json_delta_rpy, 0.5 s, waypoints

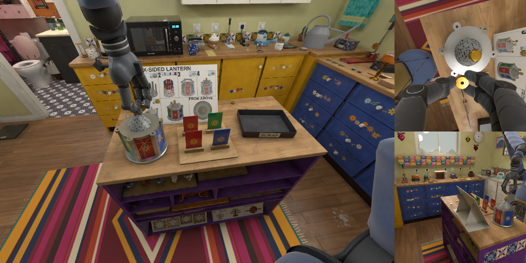R 604 93 260, 8 -5 -100, 94 -33 9, 12, tips 0 -18 176, 15 17 178, -15 18 177. Camera 135 -17 555, 72 -13 -68, -18 -98 0

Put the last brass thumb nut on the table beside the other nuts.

{"arm": {"position": {"x": 71.6, "y": -128.3, "z": -11.1}, "rotation": {"roll": 0.4, "pitch": 1.2, "yaw": -40.1}, "grip": 0.00, "thumb": {"thumb_x": 0.0, "thumb_y": 4.1, "thumb_z": -1.4}, "index": {"index_x": 0.0, "index_y": -4.4, "index_z": -1.5}, "middle": {"middle_x": 0.0, "middle_y": -2.7, "middle_z": -0.5}}}
